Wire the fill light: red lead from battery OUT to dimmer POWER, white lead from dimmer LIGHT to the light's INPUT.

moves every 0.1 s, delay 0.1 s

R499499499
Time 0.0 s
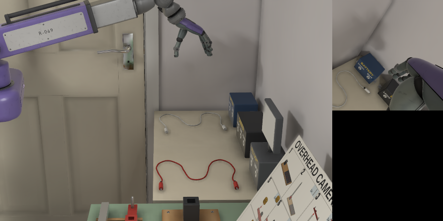C521 R524606670500600500597500523093t515490622i521603619m504605623r487605619l472601598e474561654

B505500500
B516500500
B530500500
B541500500
B546500500
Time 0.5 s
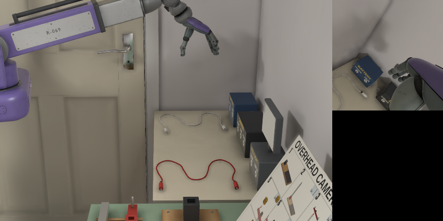C521 R532606672500600500597500523093t515490622i521603619m504605623r487605619l472601598e480561656

B544500500
B537500500
B525500500
hold
hold
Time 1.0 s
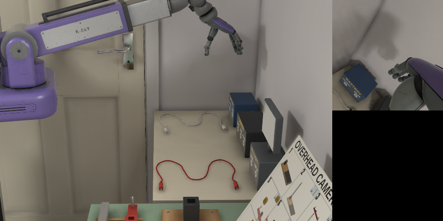C521 R551606676500600500597500523093t515490622i521603619m504605623r487605619l472602598e500561660

hold
hold
hold
hold
hold
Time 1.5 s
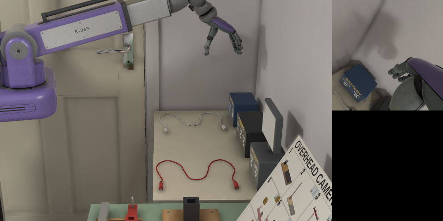C521 R551606676500600500597500523093t515490622i521603619m504605623r487605619l472602598e501561660

hold
Ri499500500m500493501r500498501
Ri497500500m500469498r500479503l500492504
Ri495500500m501449485r500454495l502470507
Rm502445472r503435471l507443493
Ri497500500m502462471r504449461l510441473
Rr503473468l508461470
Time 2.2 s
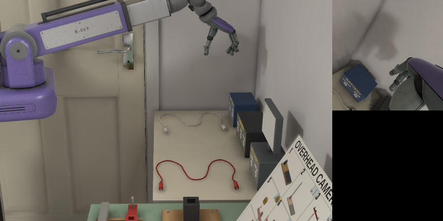C521 R551606676500600500597500523075t515490622i517603619m505557612r487561616l473573605e501561660

Rm501493491r502491484
Rm500496492r500498496l502497492
R500501499t500502500i500498501r500497493l501498494
R502507498502499499500t500506500i500495502r500498494l501499495
R504516496505498497500t500509500i500492502
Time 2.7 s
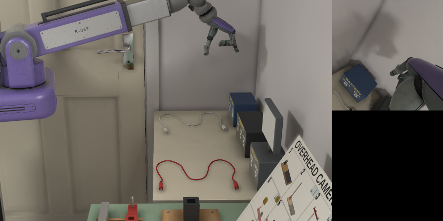C521 R551606676500600500597500523065t515490622i516603619m506537588r491533583l481533574e501562660

R507529495510497494500t500511500i500491502
R509537496513497491500t500510498i499491500
R508538498515498488500t500511492i499491495r500500499
R506534501516499486500t500511487i499491490
R505528504516502486500t500509487i501490486
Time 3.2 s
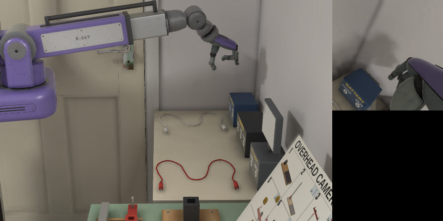C521 R555620676511598517595485526043t515505620i515590620m506536587r491531579l482532571e499578652

R504522506516504486500i502490488
R502516507515506486500t501506496i501496493
R500511506515509487500t501506497i501496497
R500508505514511488500t500505499i500498500m500500499r500500499l501500500
R499506504513512489500t501511497i502489496m501498496r500499496l501499497
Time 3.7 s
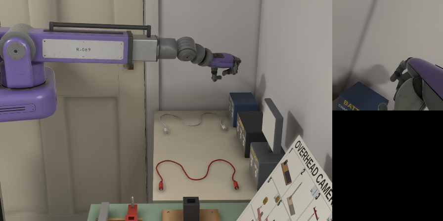C521 R558631680535585539590458511025t516517607i516578605m506536587r491531578l482532570e491599650

R499505503513513490500t500501500i500499500m501500500r500500499l501500500
R498504501512514492500m500500501l500500501
R499504500509512495500
R499502500506509496500
R499502499505508497500t500499500
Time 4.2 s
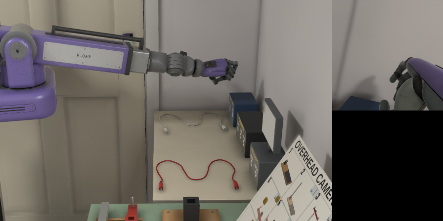C521 R558633681556569545582446482020t516521606i517576605m506536586r491531578l482532570e484610655

R498502498505508498500
R498504497506511499500
R497507495508515499500
R496509495509518500500
R496511493509519500500
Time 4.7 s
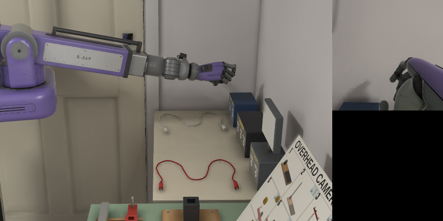C521 R558635680566563541575446462021t516520606i517576605m506536586r491531578l481532570e480614660

R495513493508519502500
R495514492508519503500
R495515492508519504500
R495517493508518505500
R494518493507518506500
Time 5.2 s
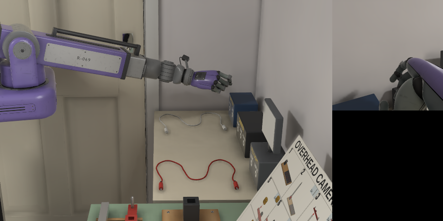C521 R556641676576560527559456432021t516520606i517576605m506536586r491531578l481532570e478619670

R494518494507518507500
R494519494507518508500
R494519495507518509500
R494519496507518509500
R495518497506518509500
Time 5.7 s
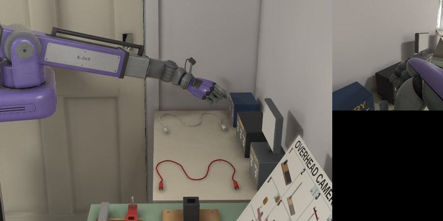C521 R553651673575565513541471414021t516520606i517576605m506536586r491531578l481532570e481622679

R495518498506518510500
R496517498507517510500
R497516499507517510500
R498514499506517510500
R499513500506517511500
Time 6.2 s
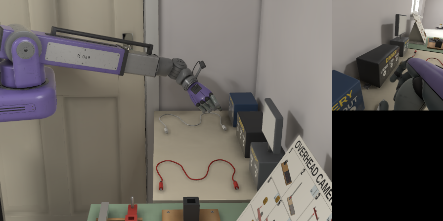C521 R550662671564577499513487402021t516520606i517576605m506536586r491531578l481532570e490622687

R500512501506517511500
R501510501506517511500
R503508501506516510500
R503505500505512508500
R503503500504508506500
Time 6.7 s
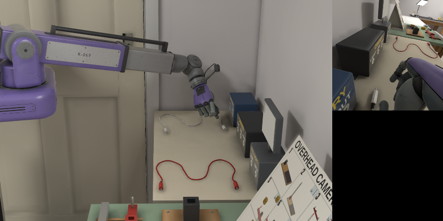C521 R549668672547588491486498401021t516520606i517576605m506536586r491531578l481532570e504621693

R501500499502505504500
R501499499
R500499499
hold
hold
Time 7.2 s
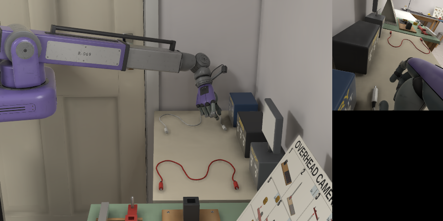C521 R550670672541591490477500403021t516520606i517576605m506536586r491531578l481532570e510620694

hold
hold
hold
R499498498
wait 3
R501501499501501499500
R502503499501503499500
R504507499500507500500
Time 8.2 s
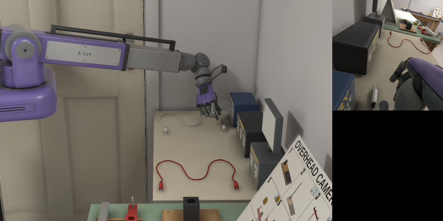C521 R550670672541591490477500403021t516520606i517576605m506536586r491531578l481532570e510620693

R507510498500510500500
R509514498500512500500
R509515498500513500500
R507513498500512500500
R505510498500509500500
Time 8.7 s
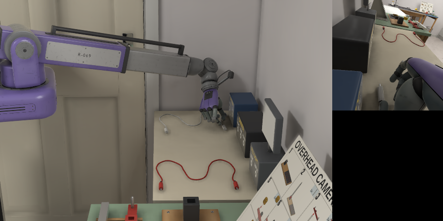C521 R553675671539591484461500408021t516520606i517576605m506536586r491531578l481532570e519626696

R503509498500505500500
R501509499
R500509499
R500508499
hold
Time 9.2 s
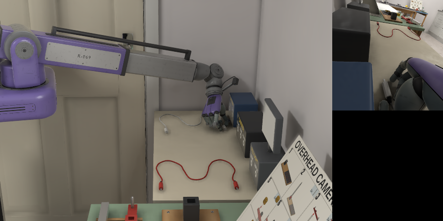C521 R555680671538590480453500412021t516520606i517576605m506536586r491531578l481532570e524630697

hold
R500502499
R500498499t500501499i500499500
Rt500505499i500495501
Rt501508499i501492500
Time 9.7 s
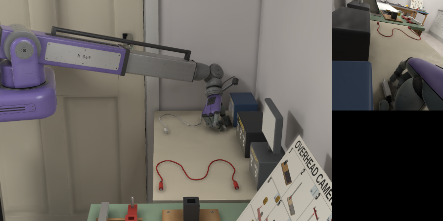C521 R555680671538591480453500412020t517521605i517576605m506536586r491531578l481532570e524630696

Rt501511499i501490500
Rt500504499i500498499
Rt500503498i501496498m500499498r500499497l501500498
Rt499495500i500498500m500501500r501500500l501501501
Rt500499500i500496500r500500501
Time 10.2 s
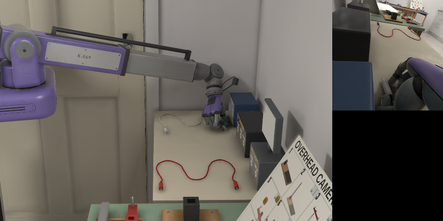C521 R555680671538591480453500412007t517530603i518567604m506536586r491531577l482532569e524630696

Rt500502501i500497501r500500501
Rm500500501l500500501
Rt500504500
Rt501502499i501496498m500499500r500500498l500500499
Rt500506497i501492496m500498496r500499496l501499497
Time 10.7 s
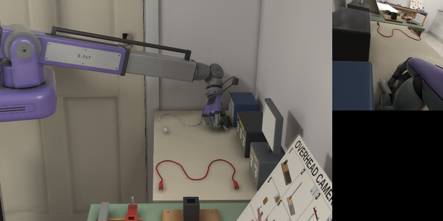C521 R555680671538591480453500412004t517531604i518564605m506536587r491531578l482532571e524630696

Rt501509496i502489494l502499496
R499499499500499500500t500507497i501493496m500498496r500499496l502499496
R499498499500492500500t500504499i500497499m500498496r500499496l502500496
R499499498500485500500t500502500i500499501m500498496r500499496l502500496
R499499498500481500500t500500501i500500502m500499496r500499496l501499496
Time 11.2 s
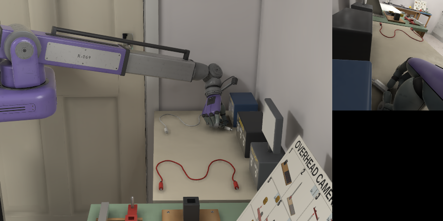C521 R555680671539591483459500409000t518536602i519557602m506533581r492530573l483531565e523630696

R499499498500481500500i500501501m500499496r500499496l500500497
R500499499500488500500t500499500m500500498l500500499
Rt500501500i500499500m500501500r500500498l500501502
R500499500501506499500m500501502r500501500l500501504
R500500500501513499500m500502503r500501502
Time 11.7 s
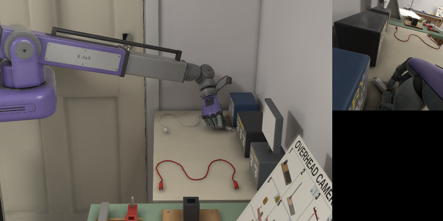C521 R555680671541591491478500402000t518536603i519558603m506533578r492529570l483531562e515630693

R500501500500517500500m500501504r500501502l500500504
R500501499500516500500t500499500m500501504r500500502l500500504
R500503499500511500500m500501503r499500502
Rm500501502l500501503
R499503499m500501502r500501501
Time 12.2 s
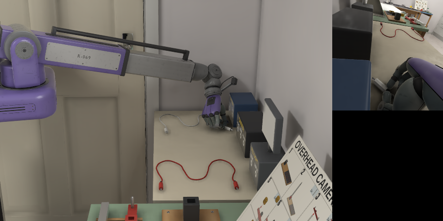C521 R555681671539590482457500410000t518536603i519557603m507534582r492530575l482531566e522630696

Rl500501502
R500501499t499503499i500498499
Rt500506498i501495498m500499498r500499497l501500499
Rt500507497i501494497m500498496r500499496l501499497
Rt500507497m500498496r500499496l501499496
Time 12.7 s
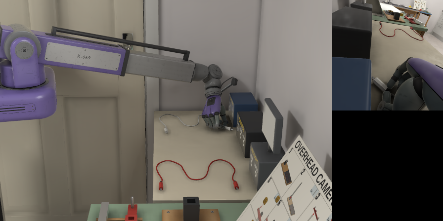C521 R555681671539590482456500410000t518536604i519557603m507535583r492531575l482532567e523631696

Rt500508496i501493497m500499496r500499496l501499496
Rt500509495i501492496m500499496r500499496l501500496
Rm500499496r500499496
R500501498t500510494i502491495m500499496r500499496l501500497
R499498497t500511493m500499496r500499496l501500497
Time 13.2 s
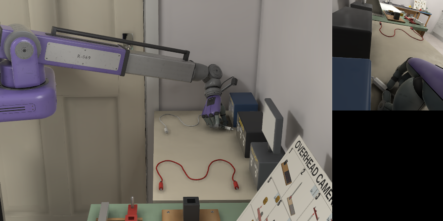C521 R555681671539590482456500410000t518537604i519556603m507533577r492529569l483531561e523631696

R497495496500498500500
R493495493500494500500t501512493i501490494m500500497r500500496l500500498
R489497489500490500500
R488499483500485500500m500500497
R490499479500482500500
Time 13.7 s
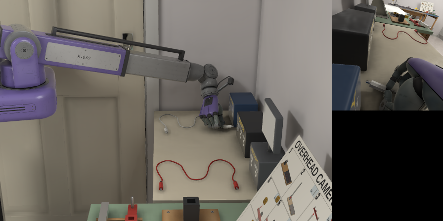C521 R552680668540591485465500406000t517539604i520553602m507532572r492529565l483531557e518629693

R493499476500480500500t502508496i501495497m500500498r499500498l501500499
R495500474500480500500t501509495i501494497
R496500473500480500500t501510494i501493496
R496500474500481499500t502511493i501491495
R496499477500483499500i501491494l501500501
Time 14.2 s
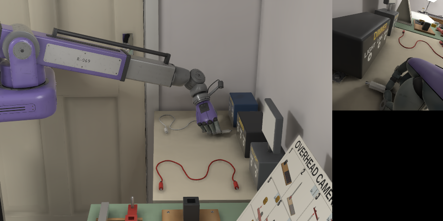C521 R550680656542591500499500400000t517539604i521553602m507532570r492528564l483531556e504629678

R497499482500486499500t502512492
R498499488500490500500
R498500492500495500500t502510494i501493495
R499500496500498500500t501507496i500495497m500500499
Rt501506497i500496498
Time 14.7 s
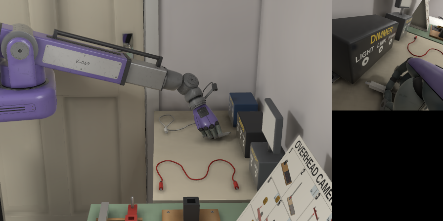C521 R549680650542591508517500402000t517539605i520553602m507532570r492528564l483531556e497629666

hold
R499499499t502505497i501497498m500500501r500501499
Rm500500503r500501500l501500502
Rt501504497i500498498r500501501l500500502
Rt501499499i499504501m500502508r499501506l501499505
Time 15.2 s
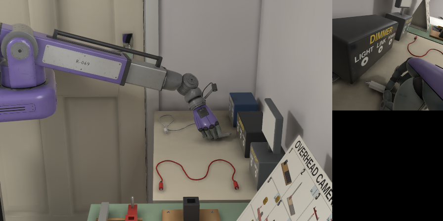C521 R549680649542591508518500402000t517539605i520553602m507532571r492529564l483531557e497629666

Rt500492500i498511502m500504510l500500507
Rt500491499i498513503m499503512r499502511l500502511
Rt500490501i498511502
Rt500495500i499505501m499501506r500501506l500502506
hold
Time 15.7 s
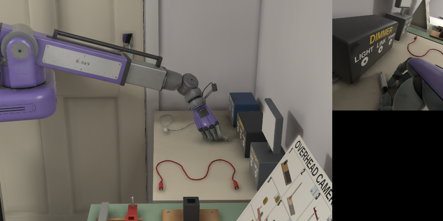C521 R549680649542591508518500402006t517530604i518566605m506535584r491531577l482532568e497629666

Rm500501502l500501502
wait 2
R500494499l500500501
R499489499t500499500i500501500
R498483497
R496479494500502499500
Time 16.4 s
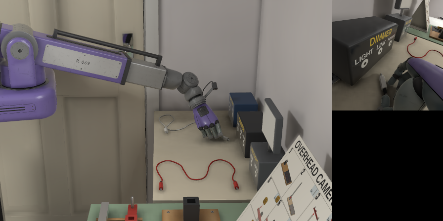C521 R549679649541591508518500402009t518528604i518567605m506536587r491531578l482532570e497627665

R493480487500507499500
R488486479499513499500
R484489473499517499500
R481489469499520499500
R480489467499521499500
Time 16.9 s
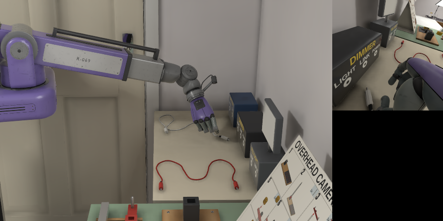C521 R544671642543590500502499400010t518528604i518568605m506536587r491531578l482532570e495621663

R480490466499521499500
R480491465499521499500
R480492464499521499500
R479493463499521499500
R478494461499521499500
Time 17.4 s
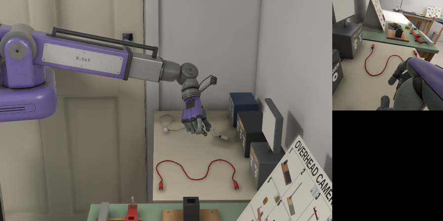C521 R535666626543589486471499404010t518528604i518568605m506536587r491531578l482532570e495617654

R477497459498521499500
R477499459498521500500
R479501463499521500500
R482502468499521499500
R484503470499521499500
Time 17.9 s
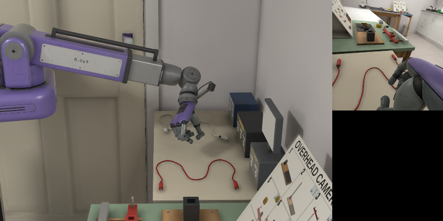C521 R523664604535588468436498423010t518528604i518568605m506536587r491531578l482532570e496617641

R484503470499521499500
R484504469499521499500
R483505469499521499500
R483506468499521499500
R482506467499520499500
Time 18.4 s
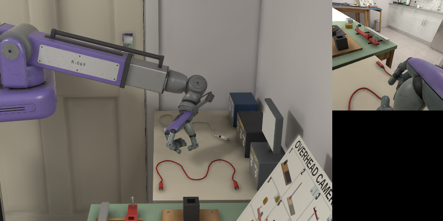C521 R514666588524587456413499451010t518528604i518568605m506536587r491531578l482532570e501619628

R482507467499520500500
R482507468499519500500
R485507472499517499500
R487505477499514499500
R491503484499509500500
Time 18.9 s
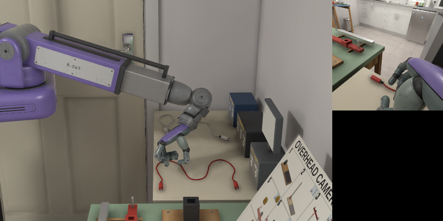C521 R505670572509586449402500482010t518528604i518568605m506536587r491531578l482532570e504622610

R495502490500505500500
R498501496500503500500
R499500498
hold
hold
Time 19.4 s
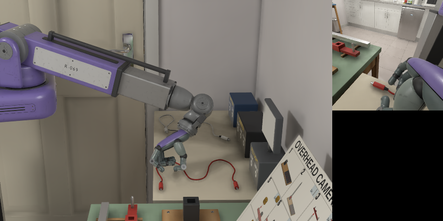C521 R503671567504586448400500492010t518528604i518568605m506536587r491531578l482532570e505624604

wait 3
R499499501
hold
hold
R500500500
hold
hold
R498501498
R495504494
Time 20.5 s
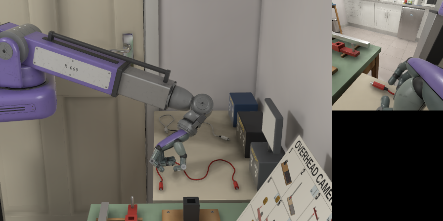C521 R503671568504586448400500492010t518528604i518568605m506536587r491531578l482532570e505624604

R491509489
R489513486
R490514486499501500500
R491513489
R495511493
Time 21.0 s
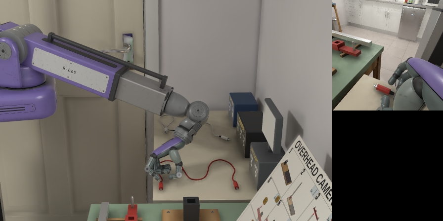C521 R499676562504585448400500493010t518528604i518568605m506536587r491531578l482532570e501628600

R497510497
R499509500
R499507500
R500505500
Rt500502500i500499501
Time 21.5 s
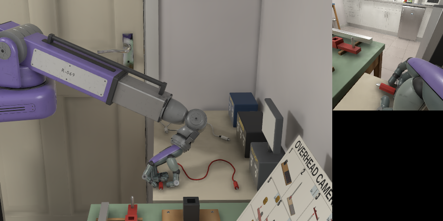C521 R497681561504585447400500493009t518527604i518567604m506536586r491531578l482532570e501632598

Rt500505500i500496500
hold
Rt499504500
R501503500i500496500
hold
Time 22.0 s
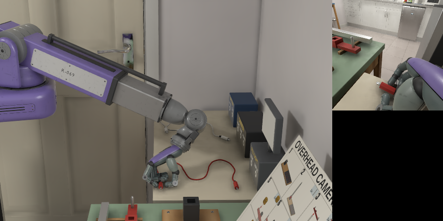C521 R497681561504585448400500493004t519531604i519564604m506536586r491531578l482532570e500632598

Rt499502501i500497501
Rt498503500i499502501
hold
Rt498504500
hold
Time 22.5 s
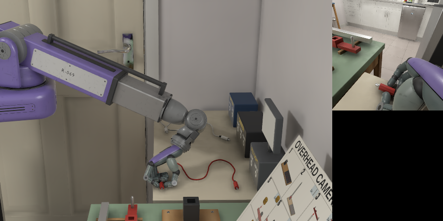C521 R498681561504585448400500493000t519534603i519561603m506536586r491531578l482532570e501632598

Rt499503501
Rt499502499i500497500m500499500r500500499l501500500
Rt499505497i501493498m500498496r500499496l501499497
Rt500508495i502490496l502499496
Rm500498496r500499496
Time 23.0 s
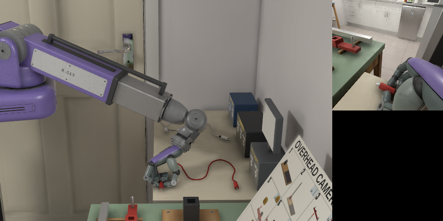C521 R498681561504585448400500493000t519536603i519561603m506536585r491531577l482532570e501632598

Rt500510496i501492496m500498496r500499496l502500496
R501502499500500500500i501492496m500499496r500499496l501499496
Rm501499496r500499496
Ri502491496m501499496r500499496l501499496
R500500500m500499496r500499496l501500496
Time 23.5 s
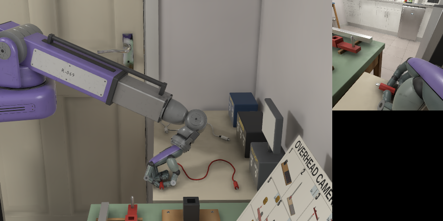C521 R498681561504585448400500493000t519537603i519559603m506533579r492530572l483531563e501632598

R500495500m500499496r500499496
R501488502500499500500i501491495m500499496r500499496l500500498
R502481506500498500500t501508496i501492496m500499496r500500496l500500498
R506481516501495499500t501505497i500495497r500500496
R511487529501489498500t501504498i500497498m500500497l500501499
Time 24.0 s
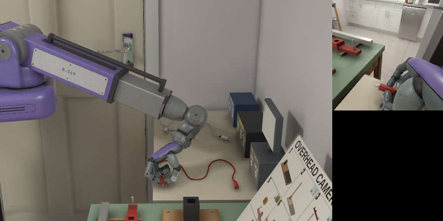C521 R498677562504585448400500492000t518537604i519559604m507532573r492528567l483530558e500629600

R516491541502484498500m500501498r500500497
R519494549503482498500
R521495553504481497500t501505497i501495497r500501497
R521496554504480496500t501506497i501494497
R521495554504480496500t501507496i501493496
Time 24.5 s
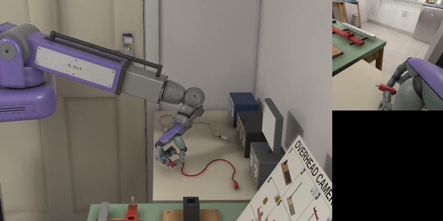C521 R507673582520587455406504467000t518537604i519560604m507532570r492528565l483531556e498623620

R521495554504480497500t501509496i501492496
R521496554504480497500t502510495i502491495
R522497554504480496500
R522497554504479496500t502510495i502490495
R522498553504479497500
